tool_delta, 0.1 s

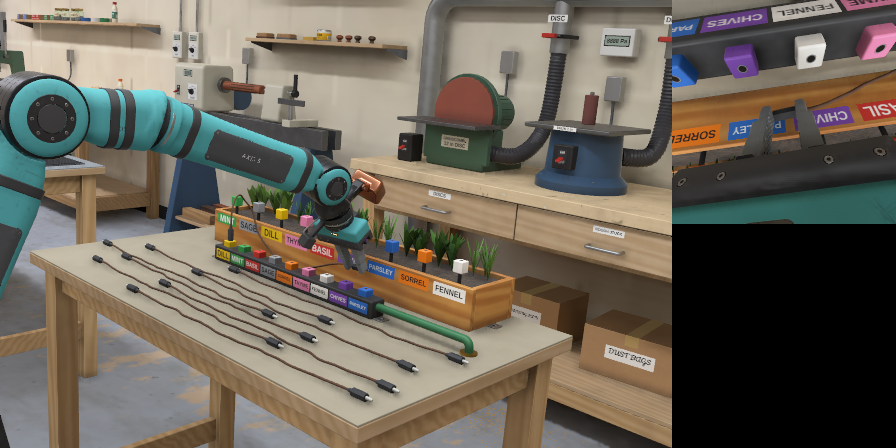R 67 432 1550, 33 85 41, -78 0 63, 27. Camera 505, 1 22 98, 100 -6 0

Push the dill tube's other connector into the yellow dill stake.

R539500456503500504474
